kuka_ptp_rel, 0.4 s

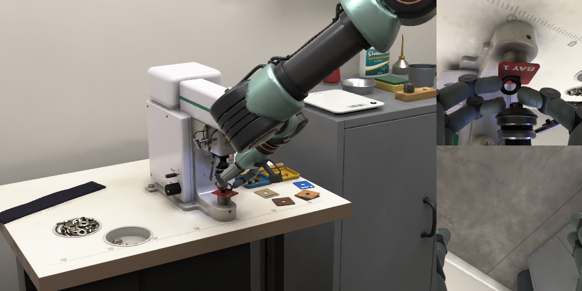R joints 25 0 83 0 -108 -90, 544 -237 96, 0 0 -100, 0 100 0, 126, tips 0 -75 146, 12 74 147, -12 74 147. L joints -16 51 96 7 -71 -6, 405 630 77, 23 62 -75, -93 38 3, 12, tips 0 17 131, 12 -15 131, -12 -10 130. Torso joints 753. Camera -1071 194 646, 91 28 -30, 29 -96 -2

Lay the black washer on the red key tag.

R: PTP_REL {A1 -0.03, A2 0.00, A3 0.07, A4 0.01, A5 -0.02, A6 -0.01}
L: PTP_REL {A1 -0.64, A2 1.18, A3 -0.95, A4 0.96, A5 1.42, A6 0.47}
L: GRIP(0.0)
